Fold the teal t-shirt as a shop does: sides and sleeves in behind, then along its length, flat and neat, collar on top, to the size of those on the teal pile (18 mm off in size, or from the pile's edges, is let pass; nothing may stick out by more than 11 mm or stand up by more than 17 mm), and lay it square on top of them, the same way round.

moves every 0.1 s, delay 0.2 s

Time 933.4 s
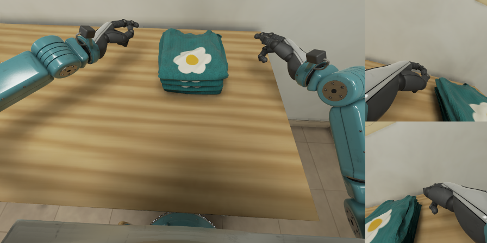C559 R548581350421548538537489592000t538584593i530615619m505539577e597598249 L465581367583548529528510404000t533422594i529390621m505460564e383566276

Ri500499501 L500500500499501500500
Rt500498500 L500500499497502500500
L499499498495502500500
L500499498493503500500
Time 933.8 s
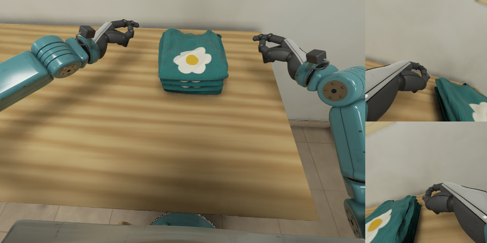C559 R548581350421548538538489592000t533579595i529610621m505540565e597598249 L465581367583549528527510404000t533422594i529390621m505460564e383565276

L501499498491504500500
L501499497490504501500
L502499497489505501500
L504500497488506500500
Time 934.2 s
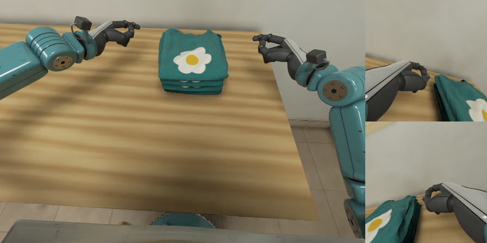C559 R548581350421548538538489592000t533578594i529610621m505540564e597598249 L465581366584550521523502403000t533422594i529390621m505460564e382560278

L507500497487506500500
L508500497486506501500
L509499498486506500500
L510500499487506500500
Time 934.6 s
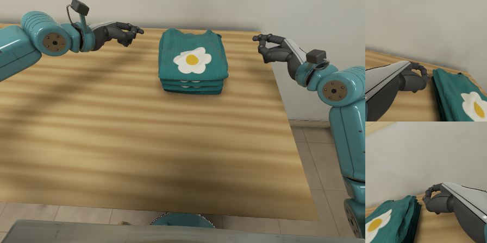C559 R548581350421548538538489592000t533578594i529610621m505540564e597598249 L467581364585553504515483403000t533422594i529390621m505460564e384555282

L510500499489505500500
L511501498492504500500
L512504498495502501500
L514506499
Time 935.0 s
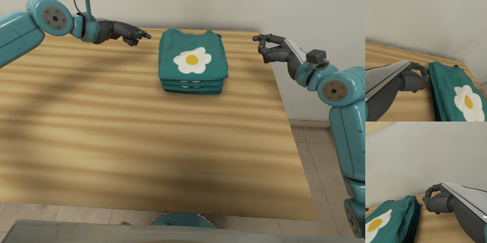C559 R548581350421548538538489592000t533578594i529610621m505540564e597598249 L471581363584553488507466406000t533422594i529390621m505460564e389553287

L514508499
L513508498
L509506499
hold
